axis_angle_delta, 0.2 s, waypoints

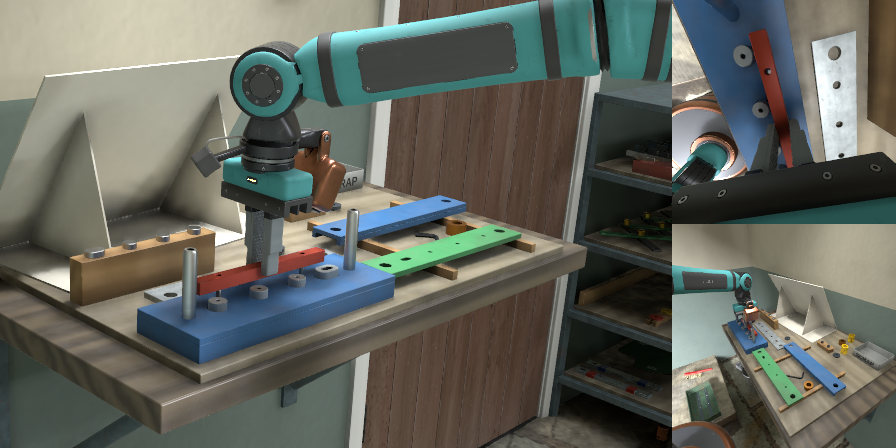R 392 482 72, -1 1 -100, 91 41 0, 16. Base. Camera -734 896 493, 87 -39 -29, -39 -92 7

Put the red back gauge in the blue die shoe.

position: 0.0 -0.1 -0.2; gripper: 0.0
base: 0.0 0.0 0.0
